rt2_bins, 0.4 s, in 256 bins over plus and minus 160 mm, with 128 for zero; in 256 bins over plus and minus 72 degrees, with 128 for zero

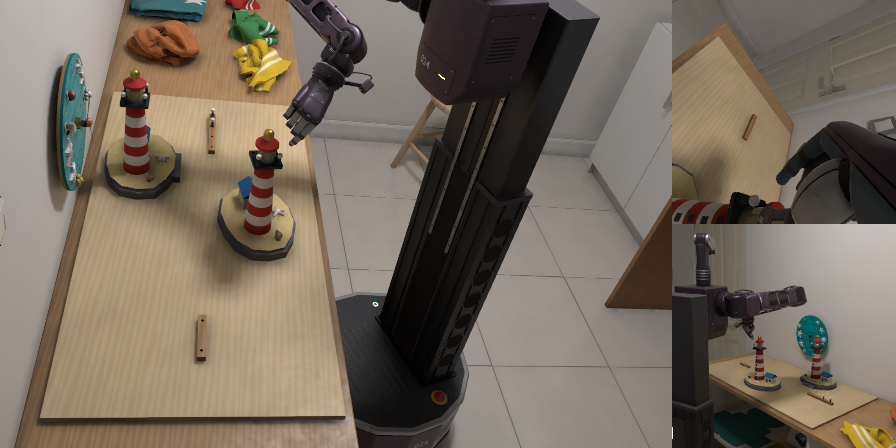R 407 -7 284, 35 -22 -91, 58 81 3, 13, tips 12 22 104, 13 57 105, 6 36 62, -8 34 55, -18 33 50. Base. Camera 966 977 1032, -44 -63 -64, -88 45 17

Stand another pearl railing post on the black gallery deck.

0 128 83 165 134 137 120 214 128 128 128 128 128 128 128 128 128 128 128 128 128 128 128 128 128 128
